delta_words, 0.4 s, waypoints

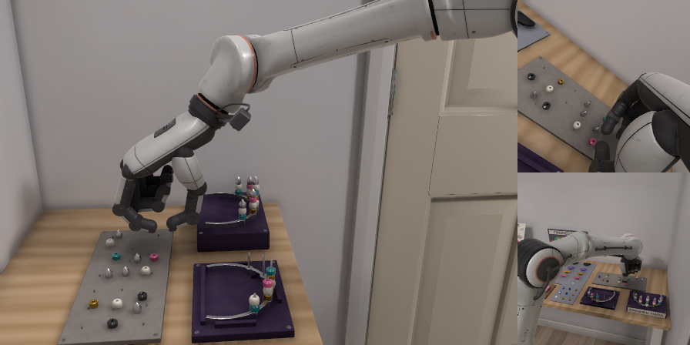R -150 383 736, 1 100 -1, -99 1 -14, 2, tips 25 49 155, 26 85 157, 9 62 105, -14 57 94, -31 55 85. Base. Camera 440, 0 36 93, 100 -1 0

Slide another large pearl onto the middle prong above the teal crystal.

R left 84 down 24 away 44 tipaway 1 cw 2 tipleft 1t500499500i500499500m500500499r500501499l500500500 B500500500
